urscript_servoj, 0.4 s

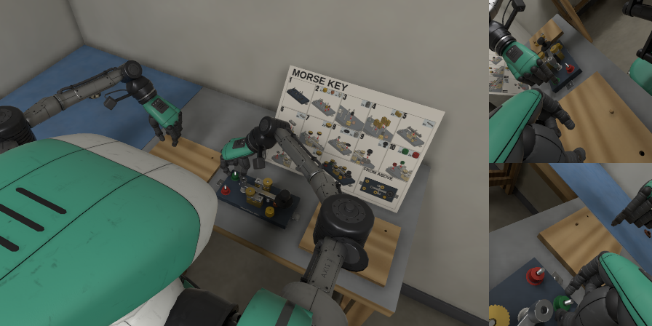R joints 85 10 -92 59 116 -62 -64, 518 87 39, 1 0 -100, -23 97 0, 12, tips 16 27 125, 15 64 126, 6 45 63, -10 43 56, -22 42 51. L joints 87 61 -86 77 123 -79 -83, 502 301 93, 0 0 -100, 6 100 0, 15, tips 15 -25 124, 15 -68 126, 6 -43 74, -10 -40 66, -21 -39 59. Torso joints 279. Base. Camera -45 -220 849, 58 28 -77, 44 -90 1
servoj([1.4787, 0.1662, -1.6032, 1.0258, 2.0223, -1.0761, -1.1176]) # right
rq_move(224) # right
set_thumb([0.016, 0.027, 0.125]) # right
set_index([0.015, 0.064, 0.126]) # right
set_middle([0.006, 0.045, 0.063]) # right
set_ring([-0.010, 0.043, 0.056]) # right
set_little([-0.022, 0.042, 0.051]) # right
servoj([1.5113, 1.0685, -1.5069, 1.3425, 2.1545, -1.3811, -1.4465]) # left
rq_move(214) # left
set_thumb([0.015, -0.025, 0.124]) # left
set_index([0.015, -0.068, 0.126]) # left
set_middle([0.006, -0.043, 0.074]) # left
set_ring([-0.010, -0.040, 0.066]) # left
set_little([-0.021, -0.039, 0.059]) # left
set_torso([0.279])
set_base([0.000, 0.000, 0.0000])

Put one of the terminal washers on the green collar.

servoj([1.5252, 0.1852, -1.5732, 1.0646, 2.0213, -1.1178, -1.0700]) # right
rq_move(211) # right
set_thumb([0.015, 0.024, 0.125]) # right
set_index([0.015, 0.069, 0.126]) # right
set_middle([0.006, 0.044, 0.072]) # right
set_ring([-0.010, 0.040, 0.064]) # right
set_little([-0.021, 0.040, 0.056]) # right
rq_move(215) # left
set_ring([-0.010, -0.040, 0.065]) # left
set_base([0.000, 0.000, -0.0005])
